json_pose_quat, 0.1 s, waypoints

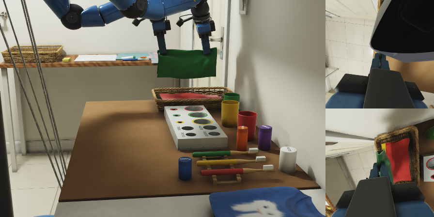R 736 -127 224, 31 9 -95, -52 -81 -25, 9. L 585 -29 225, 21 2 -98, -54 -83 -13, 7. Base. Camera -384 -1379 447, 56 78 -27, 81 -58 0
{"right": {"position": [0.736, -0.127, 0.224], "rotation": [0.090, -0.943, 0.291, -0.136], "gripper": 0.009}, "left": {"position": [0.585, -0.029, 0.225], "rotation": [0.040, -0.952, 0.285, -0.100], "gripper": 0.007}, "base": [0.000, 0.000, 0.000]}

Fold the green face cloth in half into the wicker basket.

{"right": {"position": [0.762, -0.126, 0.230], "rotation": [0.101, -0.947, 0.270, -0.141], "gripper": 0.006}, "left": {"position": [0.607, -0.036, 0.231], "rotation": [0.044, -0.958, 0.265, -0.101], "gripper": 0.008}, "base": [0.000, 0.000, 0.001]}
